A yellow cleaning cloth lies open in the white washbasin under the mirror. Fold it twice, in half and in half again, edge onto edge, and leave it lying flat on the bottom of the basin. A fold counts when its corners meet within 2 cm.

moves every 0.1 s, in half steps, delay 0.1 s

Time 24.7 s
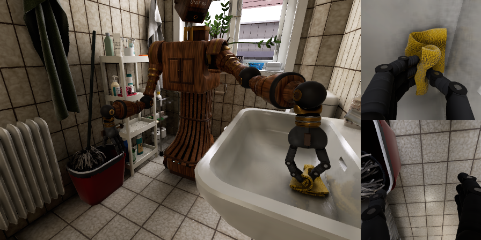C520 R401636488500600500588500452126t500425645i523574647m500574647r477574647e442584563 L596586359505597478582484446011t500515645i523488646m500486647r477489647e582527457

L480470513511500497500t500498499i500501500m500503499
L472472518513500499500t500497499
L467482522514500500500
L465492525513500501500
L461500525512500503500
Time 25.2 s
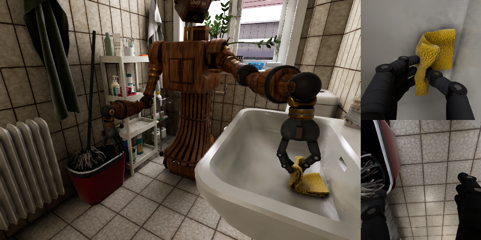C520 R401636488500600500588500452126t500425645i523574647m500574647r477574647e442584563 L588580364505599489582489444011t500514645i523489646m500486647r477489647e578526456

L464512524510500504500
L467518522504500505500
L477526518502500504500
L483526513t500498500
L489514507
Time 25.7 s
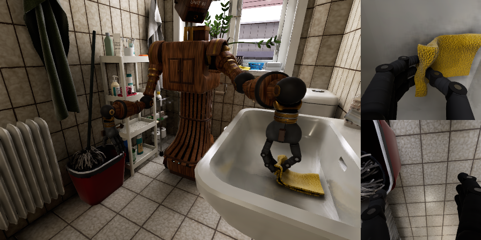C520 R401636488500600500588500452126t500425645i523574647m500574647r477574647e442584563 L580586370502600494582494444011t500514645i523489646m500486647r477489647e577535459

hold
hold
Lt500499499
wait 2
L512490496497498501500
L522484490496494502500t500498500
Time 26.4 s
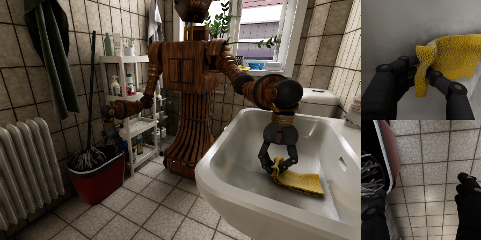C520 R401636488500600500588500452126t500425645i523574647m500574647r477574647e442584563 L579586370502600494582495444011t500515645i523489646m500486647r477489647e577535459

L529484487495492504500t500497499
L530490486493494503500
L530494486492494502500
L530498486492496502500
L529502487494496501500t500498500
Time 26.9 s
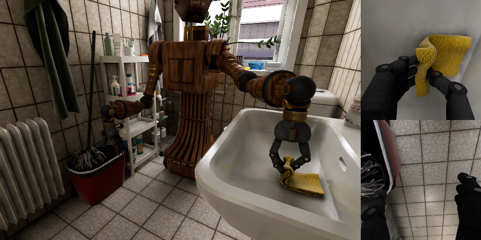C520 R401636488500600500588500452126t500425645i523574647m500574647r477574647e442584563 L587583366500599488586494449010t500514645i523489646m500486647r477489647e581532459

L525506487494498501500
L522512488
L520512491
Lt500498499
L503502499
